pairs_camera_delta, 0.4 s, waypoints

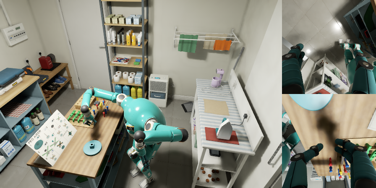R -472 289 1721, 6 67 74, -98 -10 18, 30, tips 0 -24 145, 12 24 146, -12 23 146. L -5 448 1217, 1 81 58, -59 -46 66, 126, tips 0 75 145, 12 -74 147, -12 -74 147. Base. Camera 2201, -2 -81 -58

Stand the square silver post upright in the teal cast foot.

R: position x=-20 y=-27 z=+94 rotation rx=+7.2 ry=+0.9 rz=-1.2 grip=-5 thumb thumb_x=+0 thumb_y=+2 thumb_z=+0 index index_x=+0 index_y=-1 index_z=+0 middle middle_x=+0 middle_y=-2 middle_z=+0 | L: position x=+0 y=+0 z=+0 rotation rx=+0.0 ry=+0.0 rz=+0.0 | base forward=+0 left=+0 turn_left=+0.0
